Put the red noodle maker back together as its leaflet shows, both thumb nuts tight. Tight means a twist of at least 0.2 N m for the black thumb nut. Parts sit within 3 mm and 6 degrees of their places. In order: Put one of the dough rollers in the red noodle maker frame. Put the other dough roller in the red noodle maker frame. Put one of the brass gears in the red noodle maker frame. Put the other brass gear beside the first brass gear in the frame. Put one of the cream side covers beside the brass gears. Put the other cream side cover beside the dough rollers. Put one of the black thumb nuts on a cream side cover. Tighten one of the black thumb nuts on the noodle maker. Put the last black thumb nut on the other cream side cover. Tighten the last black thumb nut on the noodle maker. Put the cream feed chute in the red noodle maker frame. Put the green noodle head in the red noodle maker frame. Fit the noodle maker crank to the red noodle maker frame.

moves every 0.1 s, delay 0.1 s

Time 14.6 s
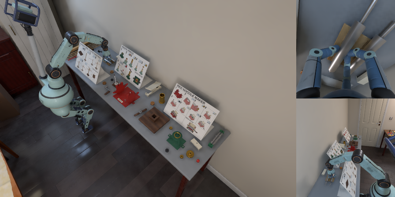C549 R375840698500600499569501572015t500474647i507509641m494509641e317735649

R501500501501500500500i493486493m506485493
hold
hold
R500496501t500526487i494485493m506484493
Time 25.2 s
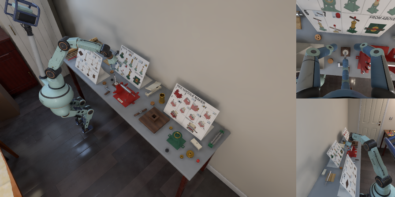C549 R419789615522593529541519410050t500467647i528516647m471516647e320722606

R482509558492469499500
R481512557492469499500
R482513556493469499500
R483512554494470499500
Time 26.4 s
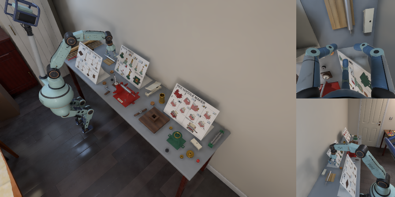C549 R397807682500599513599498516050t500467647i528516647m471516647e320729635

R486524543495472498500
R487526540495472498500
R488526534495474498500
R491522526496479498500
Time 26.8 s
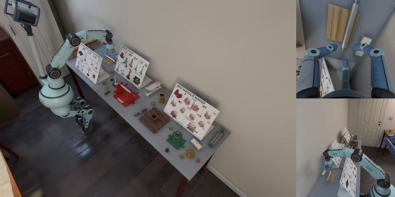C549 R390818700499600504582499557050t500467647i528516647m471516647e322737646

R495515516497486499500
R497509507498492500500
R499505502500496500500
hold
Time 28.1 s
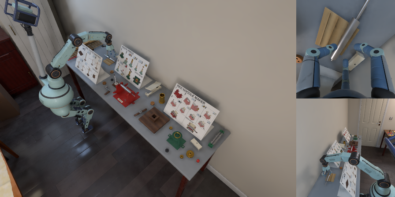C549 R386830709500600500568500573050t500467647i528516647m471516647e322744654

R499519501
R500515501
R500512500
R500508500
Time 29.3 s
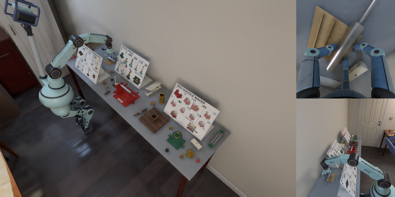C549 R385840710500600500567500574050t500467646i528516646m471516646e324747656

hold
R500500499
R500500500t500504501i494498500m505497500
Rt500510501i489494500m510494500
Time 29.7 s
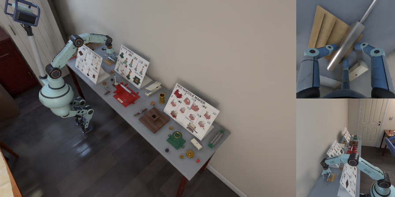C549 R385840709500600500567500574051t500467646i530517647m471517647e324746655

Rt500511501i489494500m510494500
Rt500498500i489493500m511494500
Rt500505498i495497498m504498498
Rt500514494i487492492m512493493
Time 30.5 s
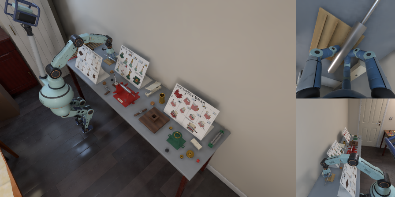C549 R385840709500600500567500574015t500475646i506509641m494509641e324747655

Ri489487491m510487492
Ri489486491m510486492
hold
R500499500
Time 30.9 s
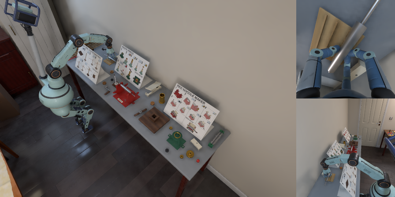C549 R385840709500600500567500574015t500475647i506509641m494509641e324746655

R500496500
R500491500i490485491m510485491
R501483498501503500500
R502475494503507500500
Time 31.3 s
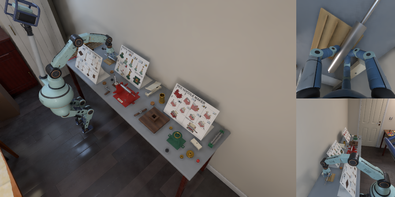C549 R385837709500600500568500574015t500475647i506509642m494509641e323746655

R505465486505512501500i490484491m509484491
R507459478506517502500
R510458469507523503500
R513459461508527504500
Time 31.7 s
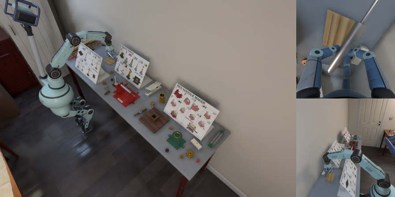C549 R388822702499600509582496557015t500475647i506508642m494508641e321738648

R515462454509529504500t500526487i492484492m508484492
R516466451509530504500
R517469448508530504500
R516474450507529505500
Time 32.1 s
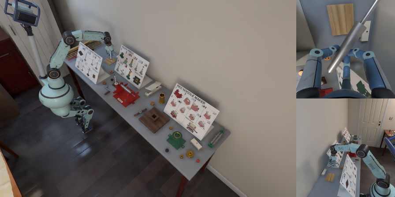C549 R395806682500597523599496515015t500475647i506508642m493508642e317727634

R516477450508528505500
R516479452508526504500
R515482454507525503500
R514484456506524503500t500527486i493484492m507484492
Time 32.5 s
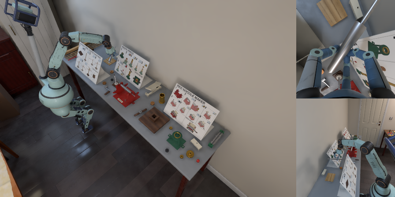C549 R402796661505594533596504473015t500475647i506508642m493508642e315721623

R515485453507525503500
R516486451508525503500
R517487447510527504500i494483492m506484492
R518488446510528504500
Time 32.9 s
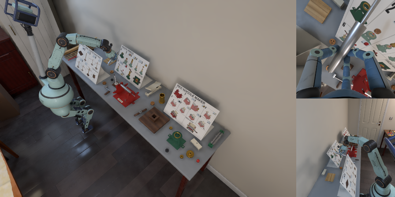C549 R410790640515590541578514440015t500475647i506508642m493508642e314719615

R518489445511528504500
R518490444512527503500
R519493442512527503500i495483493m505484493
R519496443513526503500
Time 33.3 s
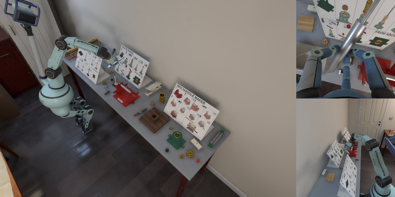C549 R418785615529583547546531417015t500475647i506508642m493508642e316719606

R518498444513525503500
R517501446514524503500
R518505445516524504500
R519510444517524504500i496483493m504483493
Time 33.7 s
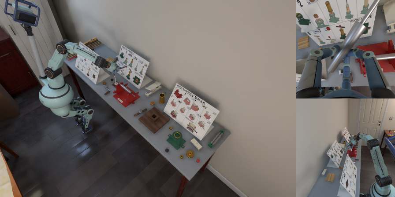C549 R427785590543575551510552415015t500475647i506508642m493508642e320723595

R517515449517522504500
R515520451517521505500
R513525459517518505500
R511528467516515505500i497483494m503483494
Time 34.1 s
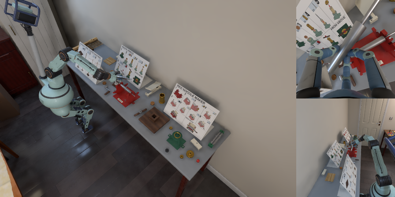C549 R434792568554565553480572433015t500475647i506508642m493508642e327732581

R508528477513512505500
R504527485511509504500
R502524491508507504500t500528485i498482494
R501520494506505504500
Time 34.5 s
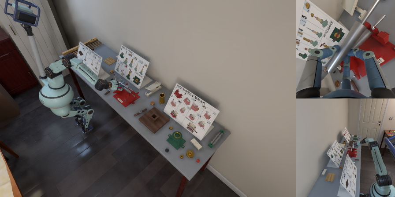C549 R438805559559558556464581453015t500475647i507508642m493508642e332741572

R501513498504503502500
R500508499502501501500
R500503500501500500500
R500500500
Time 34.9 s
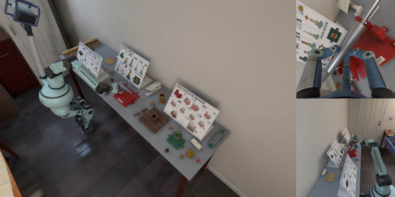C549 R438810557559557557460582459015t500475647i507508642m493508642e334745569

hold
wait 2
R499500500
R499501500
R500503500500501501500
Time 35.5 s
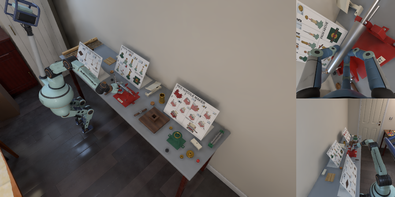C549 R438810558559557557460582459015t500475647i507508642m493508642e334745569

R500505500
R500505499
R500505499500501500500
R500506500
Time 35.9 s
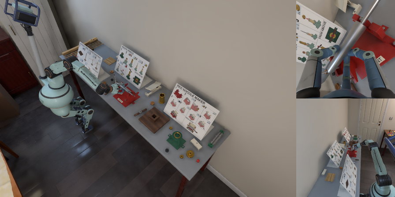C549 R438813557559558556459582459015t500475647i507508642m493508642e334746569

R499507500m502483494
R499509500
R500509500
R500509500
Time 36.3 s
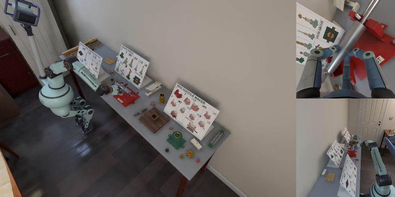C549 R438817557559558556459582460015t500475647i507508642m493508642e335747569

R500509500
R500509500
R500507500
R499504500
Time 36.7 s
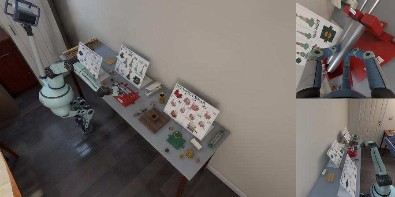C549 R438820557560558556459582460015t500474647i507508642m493508642e336749568

R500505500
hold
Rt500530484i499484495m502484495
hold
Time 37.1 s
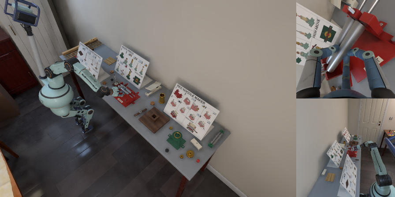C549 R438821557560557556459582460015t500473647i507507642m493506642e336749568

hold
R500502501t500516494i498494498m503495498
R500500500t500500501i499500500m500500499
Rt500498500i502501500m498501500
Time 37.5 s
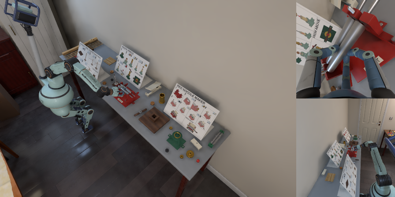C549 R438821557560557556459582460016t500473647i507507643m493507642e336749568

Rt500496500i504501500m496501500
Rt500493499i514505501m488505501
R500499501i518506503m482506503
Ri520506503m480506503
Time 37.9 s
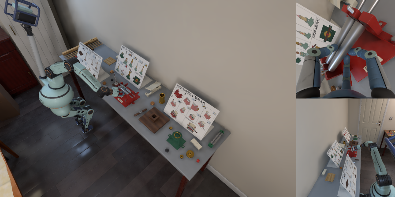C549 R438821557559558556459582460029t500467647i513511643m487511643e336749568

Rt500503500i512504503m488504503
Rt500505500i504501502m497501502
R498498498i499500501
R496496495
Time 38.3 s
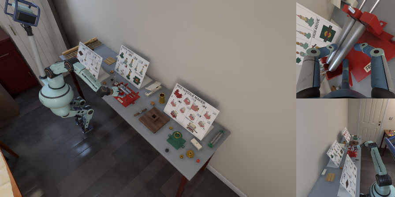C549 R438821557559558556459582460048t500469647i528516647m472516646e336749568

R492492493499500500500
R490486492498499501500
R491478495494498503500
R494471500489497504500
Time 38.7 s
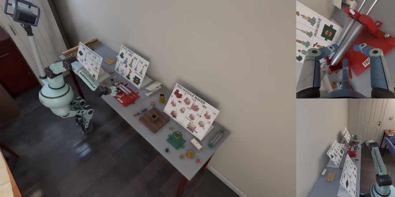C549 R434816554558560555458580457045t500470647i526515647m474515647e334746568

R498467510483497506500
R503468518478497509500
R507472526474497510500
R509478530471498510500
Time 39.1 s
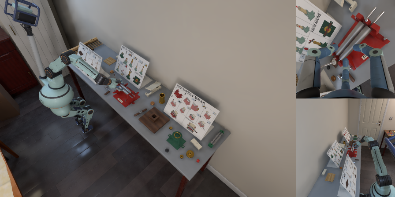C549 R434803559549579538454560435045t500470647i526515647m474515647e330737577

R511486533470499508500
R513493536470499506500
R513498539472499503500
R514501542472498501500
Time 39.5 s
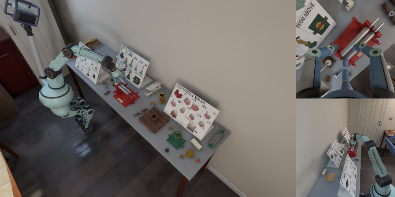C549 R438798573539592501451522416045t500470647i526515647m474515647e330732593

R515502544473496498500
R516502547475495495500
R515501546479494494500
R512499541483493494500
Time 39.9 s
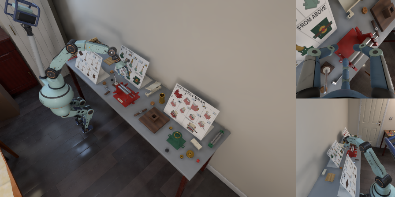C549 R445798592544585469456490411044t500470647i526515647m474515647e331732610

R509499532488494494500
R506498520493496496500
R503499510496497498500
R501500503499499499500
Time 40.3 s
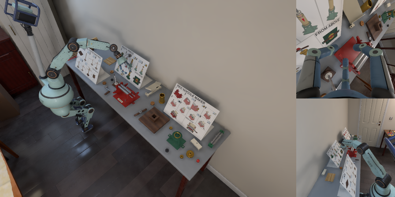C549 R449797603552576460462478410044t500470647i526515647m474515647e331733618

hold
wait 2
B500498500
B499496500
B499493500
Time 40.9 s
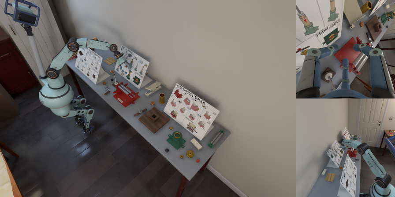C549 R449797604553575460463478410044t500470647i526515647m474515647e331733619

B499491500
B498488500
B498486500
B498485500
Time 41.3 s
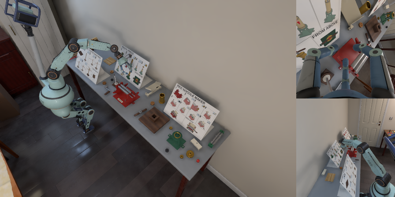C549 R451797601553575460463478410044t500470647i526515647m474515647e333733615

B497483499
B497480499
B497478500
B496477500
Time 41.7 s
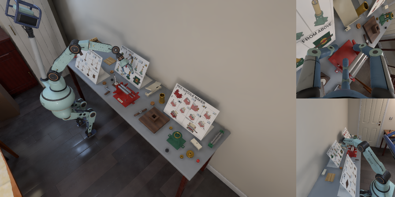C549 R455797594553575460462478410044t500470647i526515647m474515647e338733609

B496475500
B496473500
B496471500
R501501499 B495470499
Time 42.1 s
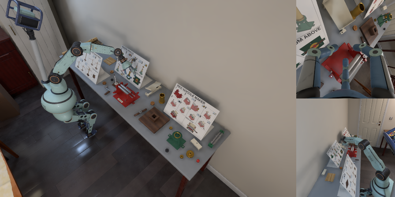C549 R462797585553575460462479410044t500470647i526515647m474515647e344733600

B495469499
B495467500
B495466500
B495464499
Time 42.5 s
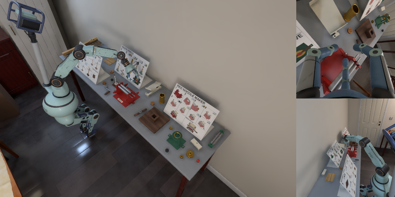C549 R470797573553575460462479410044t500470647i526515647m474515647e352733589

B495463499
B494462500
B494462500
B494462499
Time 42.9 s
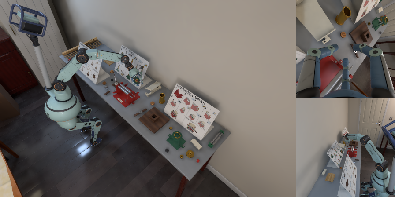C549 R480797559552575460462479410044t500470647i526515647m474515647e362733575

B494462499
B494460500
B494459500
B494460499
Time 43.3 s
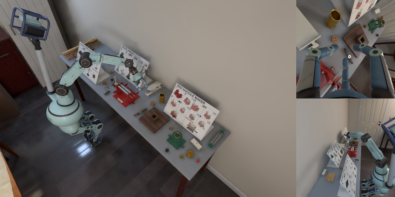C549 R490797545553575460462478410044t500470647i526515647m474515647e372733561

B494461499
B495461500
B495461500
B494461499
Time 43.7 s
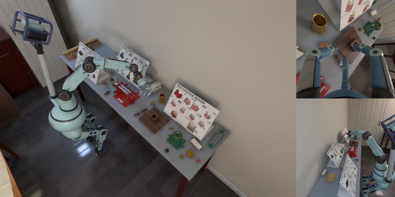C549 R500797530552575460462479410044t500470647i526515647m474515647e382733546

B494461499
B494463500
B494464500
B495464500
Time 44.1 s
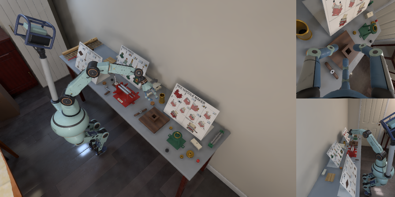C549 R510797516552575460462479410044t500470647i526515647m474515647e392733532

B495465499
B495466499
B495468500
B495469500
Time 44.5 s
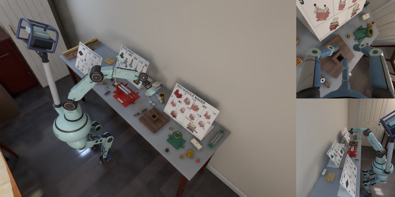C549 R521797501552575460462479410044t500470647i526515647m474515647e404733516

B496470500
B496471499
B496474499
B496475500
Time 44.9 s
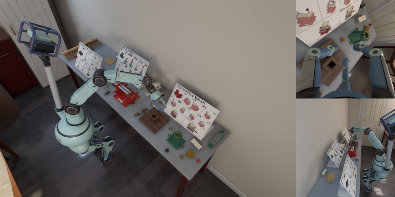C549 R527797492552575460462479410044t500470647i526515647m474515647e409733508

B497478500
B497479500
B497481500
B497483500
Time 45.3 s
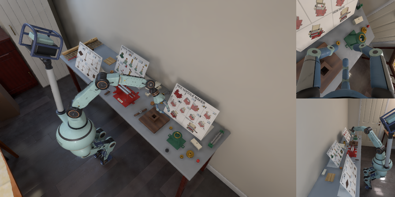C549 R533797483552575460462479410044t500470647i526515647m474515647e415733500

B498486500
B498488500
B498490500
B499492499
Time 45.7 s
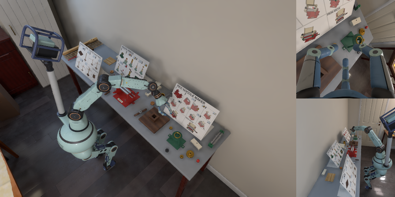C549 R537797478552575460462479410044t500470647i526515647m474515647e419733494

B499494499
B500496500
hold
hold
